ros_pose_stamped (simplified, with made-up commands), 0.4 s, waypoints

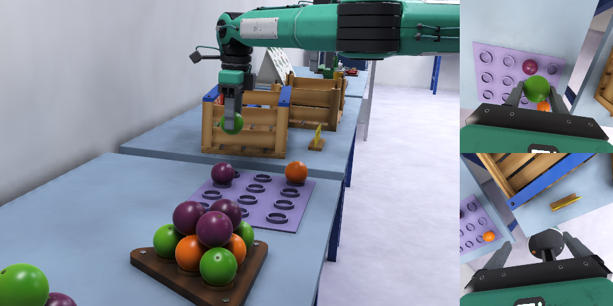R 575 52 265, 0 0 -100, 0 -100 0, 110. L 651 405 155, 0 -1 -100, 25 -97 1, 53. Camera 70 1473 415, 46 -85 -27, -87 -49 4
right_pose: {position: {x: 0.5755, y: 0.0519, z: 0.2647}, orientation: {x: 1.000, y: 0.000, z: -0.002, w: 0.001}}
right_gripper: {position: 0.1100}
left_pose: {position: {x: 0.6513, y: 0.4053, z: 0.1546}, orientation: {x: 0.992, y: 0.124, z: 0.001, w: 0.004}}
left_gripper: {position: 0.0528}

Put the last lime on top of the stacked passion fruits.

right_pose: {position: {x: 0.5757, y: 0.0519, z: 0.2654}, orientation: {x: 1.000, y: 0.000, z: -0.001, w: 0.000}}
left_pose: {position: {x: 0.5861, y: 0.5451, z: 0.1696}, orientation: {x: 0.992, y: 0.124, z: 0.000, w: 0.002}}
left_gripper: {position: 0.0501}
